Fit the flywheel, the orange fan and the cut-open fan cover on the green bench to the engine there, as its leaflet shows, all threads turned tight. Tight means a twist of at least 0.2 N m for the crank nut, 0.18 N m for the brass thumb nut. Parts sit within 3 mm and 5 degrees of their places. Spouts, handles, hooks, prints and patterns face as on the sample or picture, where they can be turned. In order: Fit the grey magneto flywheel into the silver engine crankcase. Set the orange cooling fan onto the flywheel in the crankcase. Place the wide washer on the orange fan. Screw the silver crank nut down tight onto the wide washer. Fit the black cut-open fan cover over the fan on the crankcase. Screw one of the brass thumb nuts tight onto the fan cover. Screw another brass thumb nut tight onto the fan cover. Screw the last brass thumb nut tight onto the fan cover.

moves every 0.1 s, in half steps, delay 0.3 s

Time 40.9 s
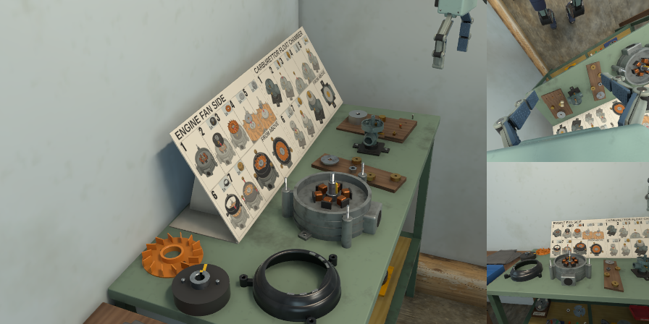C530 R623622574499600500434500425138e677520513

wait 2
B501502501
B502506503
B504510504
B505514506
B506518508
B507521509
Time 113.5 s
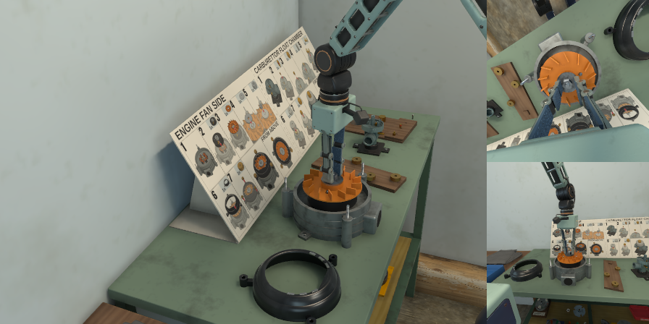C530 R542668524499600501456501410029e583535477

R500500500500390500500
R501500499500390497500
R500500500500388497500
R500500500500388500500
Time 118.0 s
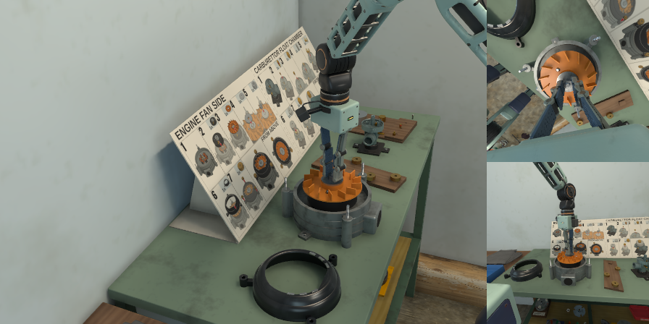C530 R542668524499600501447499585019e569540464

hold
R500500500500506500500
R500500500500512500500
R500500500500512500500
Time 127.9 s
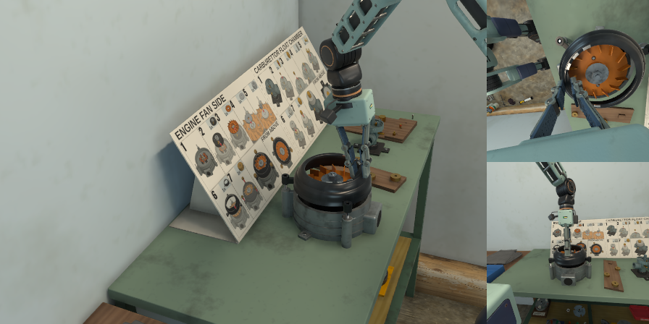C530 R557664517516598492412518543016e573537464

R500502500
hold
hold
R500498500
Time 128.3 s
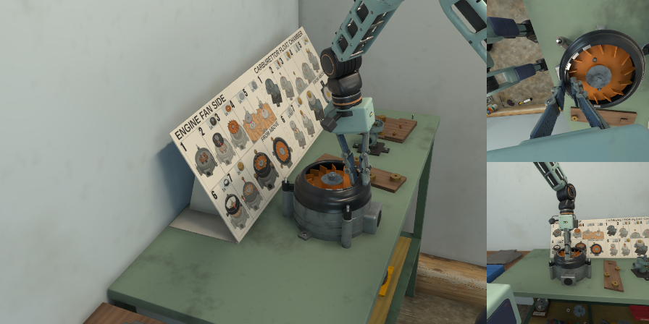C530 R557668517516598492411518543016e571539465

hold
hold
hold
R500500500500500500511
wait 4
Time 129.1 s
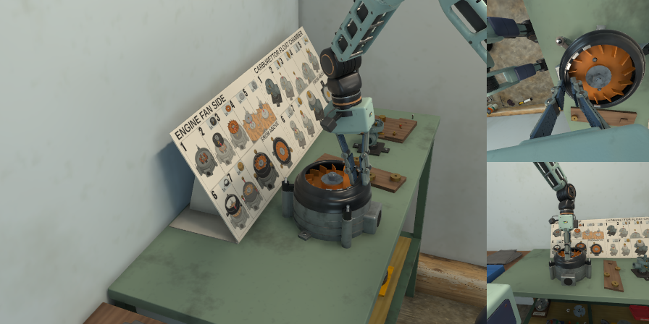C530 R557668517516598492412518543019e571539465

hold
R500484500
R500468506500498500500
R506458533501492501500
R511460564503486503500
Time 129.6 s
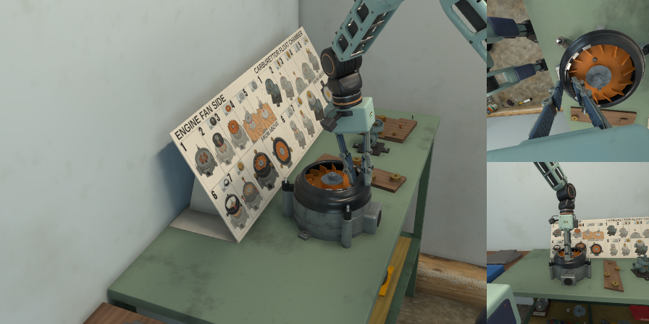C530 R557668517516598492411518543026e571539465

R516474587501476504500
R517488597501468507500
R519498598501464507500
R519500598501464507500
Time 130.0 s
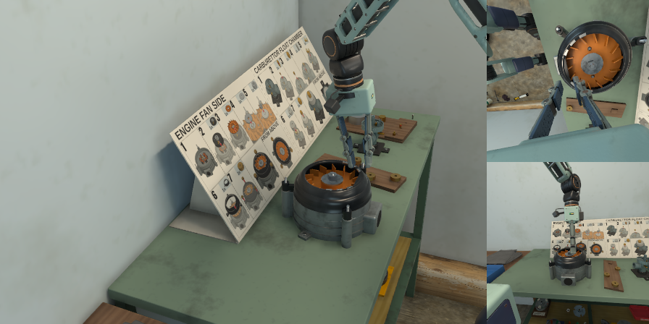C530 R558659526515599494408516536027e575536466

R519506598503464509500
R517514597503464509500
R516522592503464509500
R516532590501464507500
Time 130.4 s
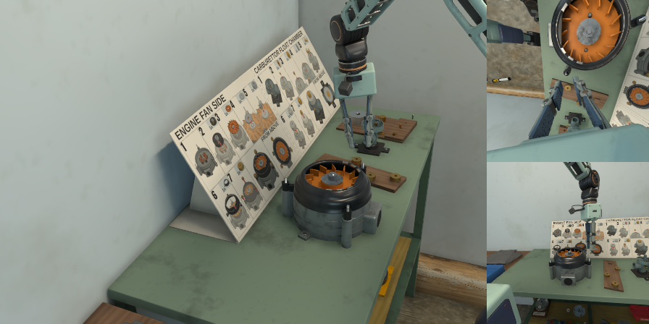C530 R563659551510599499401510507027e578541482

R516546587500464508500
R514558578500466508500
R512566568500466508500
R510570560501470507500
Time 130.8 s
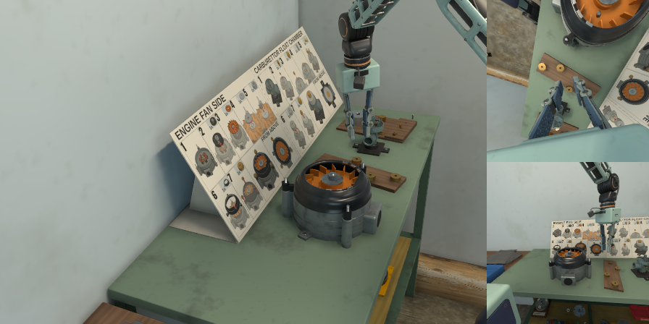C530 R566666571505600500402505480027e582550498

R507562543501480504500
R502546523
R500524508501498501500
hold
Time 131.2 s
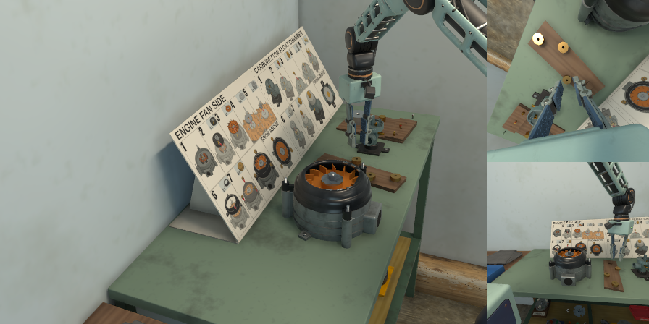C530 R568679583500600500408500461027e585561510

hold
hold
R499514499501500501512
R500530500
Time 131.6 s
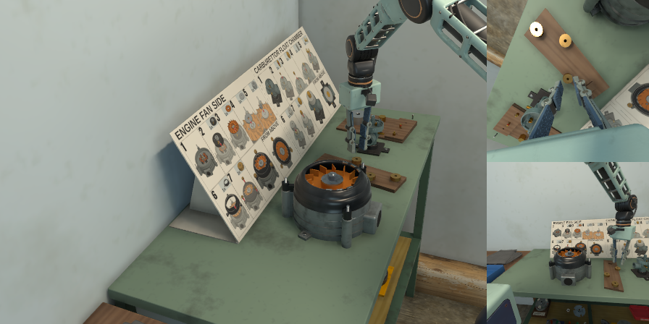C530 R569683585500600500409500459027e586566513

R500536500500500500500
R500534500
R500528500
R500522500
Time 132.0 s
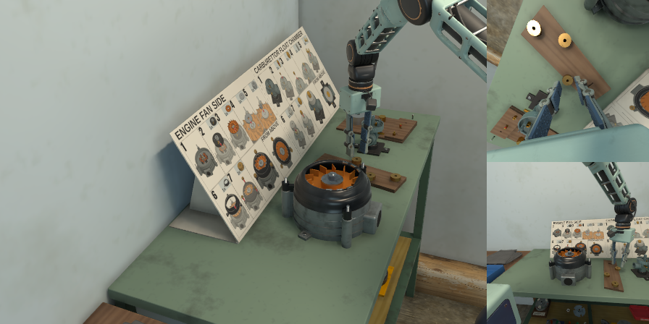C530 R569687585499600501409500459038e586567514

R500512500
R500504500
hold
hold
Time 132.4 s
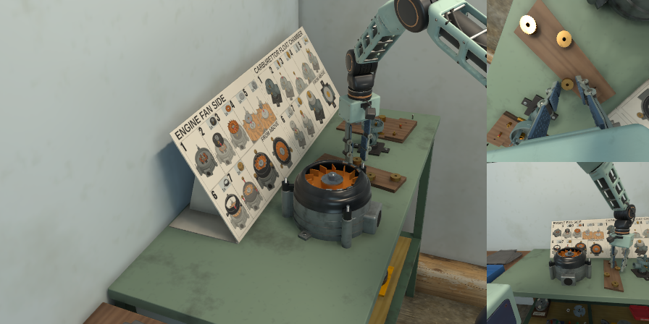C530 R568693585499600501409500459039e585571516

R500500500500500500474
hold
hold
hold
hold
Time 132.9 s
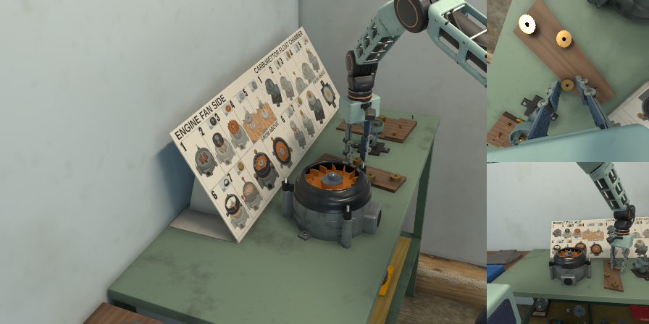C530 R568693585499600501409500459034e585571516

hold
hold
hold
R494486494500498500500
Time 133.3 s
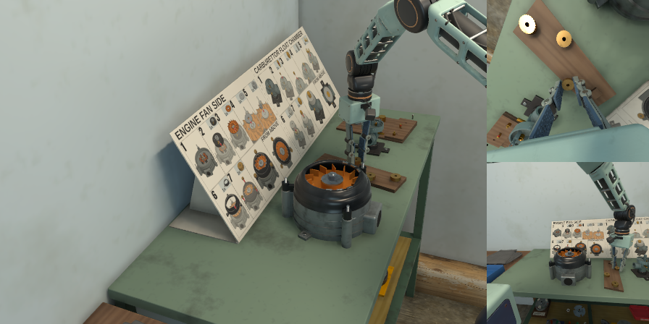C530 R568693585499600501409500459026e585571516

R488468487500496500500
R478448477500488500500
R471436470499478499500
R467428468499470499500
R467428468500466500500
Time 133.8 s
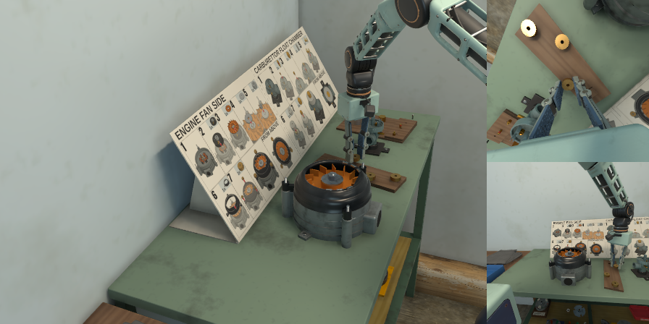C530 R567689583499600501410500457026e585568514

R467430465500466500500e495454460
R463434461499466499500
R457442458499464499500
R453450454499464499500
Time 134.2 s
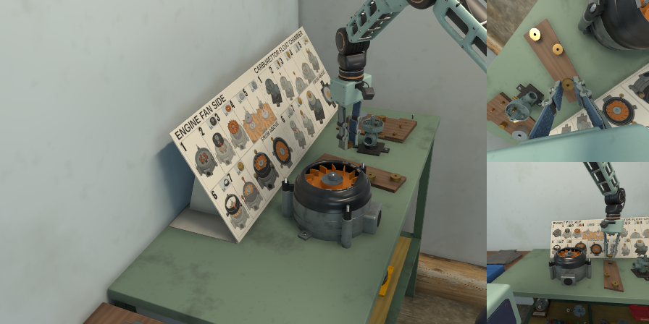C530 R560674576499600501422500437026e585557507

R449456449500466500500
R446466443499466501500
R443476443499464501500
R442486442499466499500
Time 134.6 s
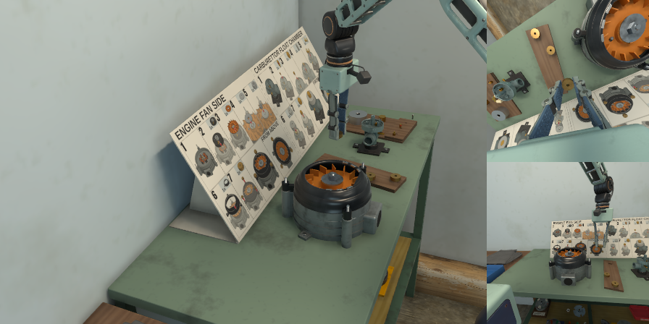C530 R550661566500600501441501419026e584549498

R441492441500466500500
R439498439500466500500
R441500441500464500500
R441502441499466501500
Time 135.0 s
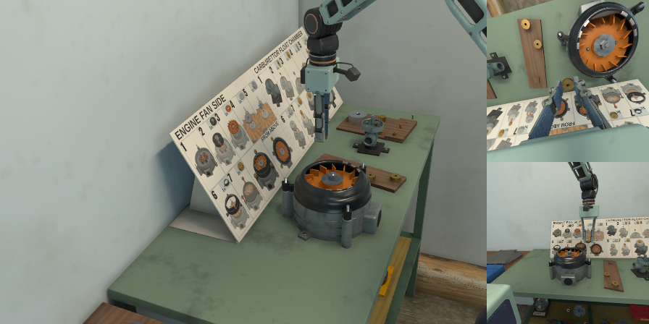C530 R538657553500600501464500407026e582544491

R439504439499466501500
R442508442500466500500
R448524448500470500500
R459538457499476501500
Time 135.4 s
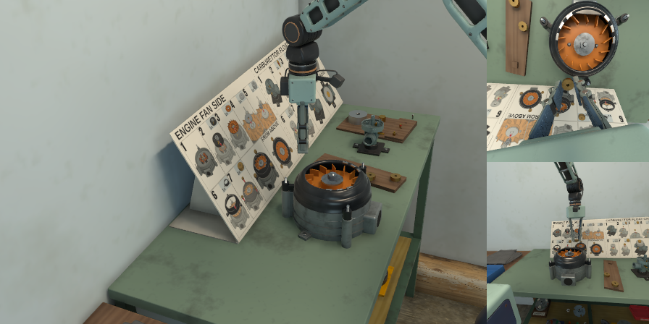C530 R525657540499600500490500401026e579543486

R477542475499486501500
R492536491500488500500
R500520500500456500500
R501506501501418501500
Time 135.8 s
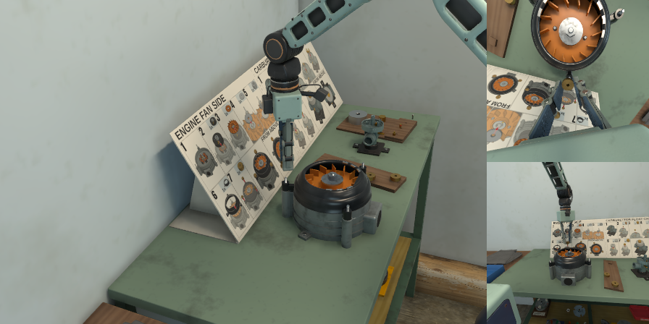C530 R515663529499600500511500401026e574545483

R501498501501400501500
R500498500500398500500
R499500501500398500500
R499500501500394500500
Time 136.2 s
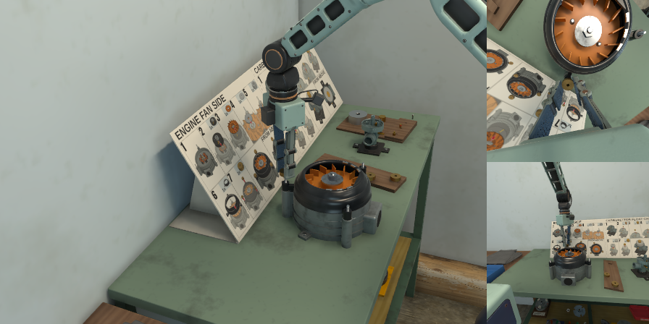C530 R515667529499600501559501419026e575547488

R500498500500394500500
R500498500500398500500
R500500500500398500500
R500500500500396500500
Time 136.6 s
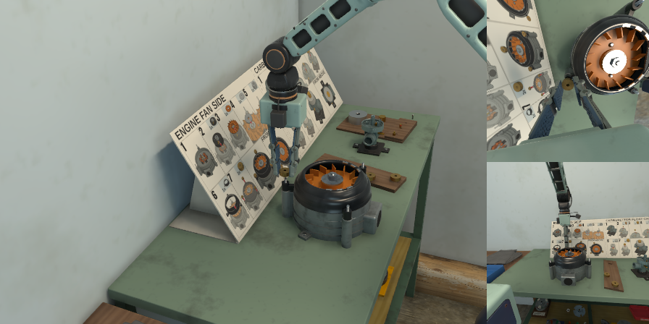C530 R515666529499600500599501485026e579548493

R500500500500396500500e515506522
R500500500500402500500
R500500500500440500500
R500500500500478500500
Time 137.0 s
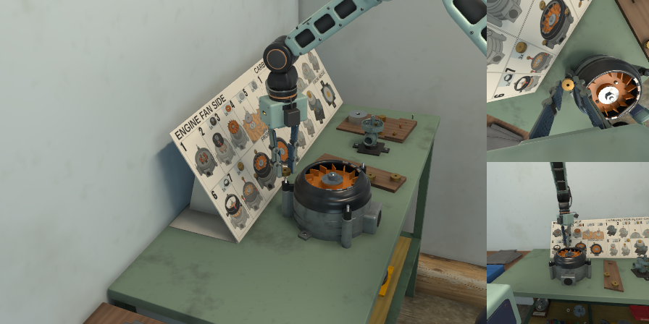C530 R515667529499600500587500550026e582549498

hold
hold
hold
R500502500
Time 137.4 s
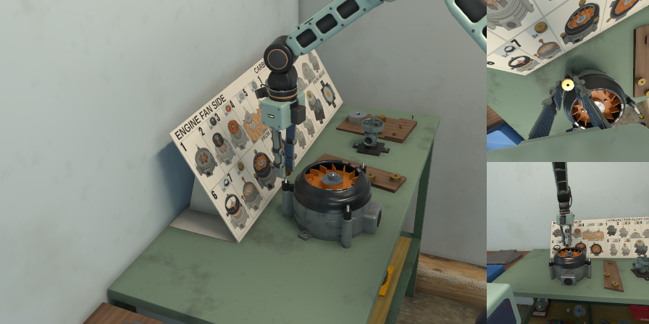C530 R515667529499600500563500578026e584550501

R500504500
R500508500
R500510500
R500510500
R501508499
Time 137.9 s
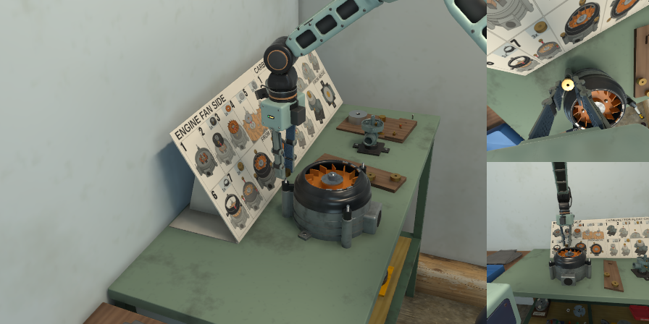C530 R515667529499600500563500578026e584550501

R500510500500498500500
R500510500
R500510500
R499508499
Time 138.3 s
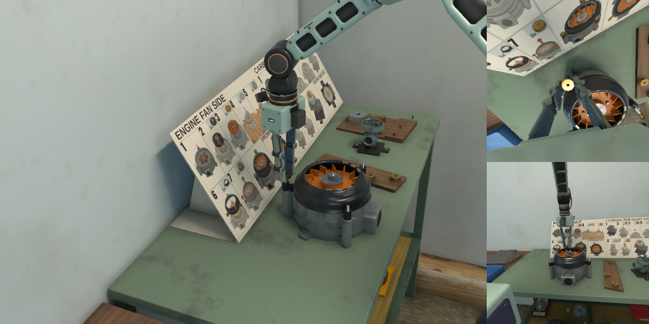C530 R515669529499600500563500578026e584551501

hold
R500500500
hold
hold
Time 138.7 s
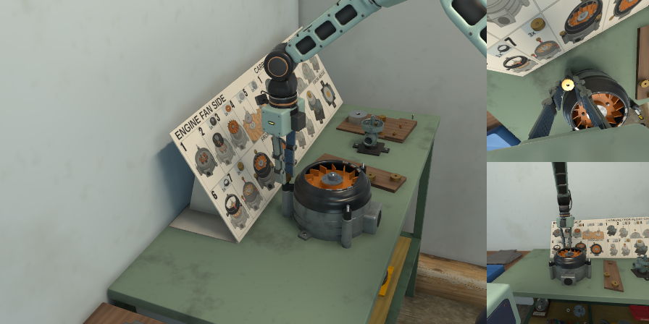C530 R515671529500600500562500578026e583552502

hold
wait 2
R499502499499546501500
R499502499499592501500
R499502499499608501500
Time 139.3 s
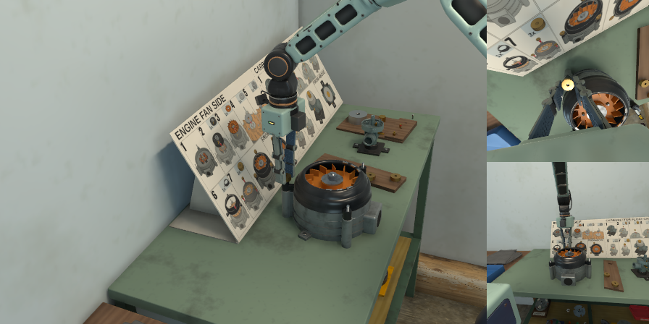C530 R515671529500600500562500578026e583552501

R499502499499610501500
R499502499499608501500
R499502499500608503500
R499502499500610503500
